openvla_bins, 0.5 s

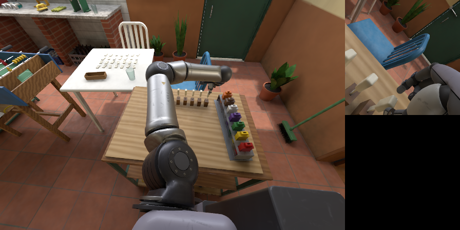R 215 -144 749, 0 61 79, 11 -79 61, 16, tips 13 19 104, 13 59 105, 5 36 62, -8 33 56. Base. Head -85 52. Camera 1419, 0 -61 -79

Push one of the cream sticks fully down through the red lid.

128 133 134 128 128 128 20 128 133 128 128 121 128 128 128 128 128 128 128 128 128 128 128 128
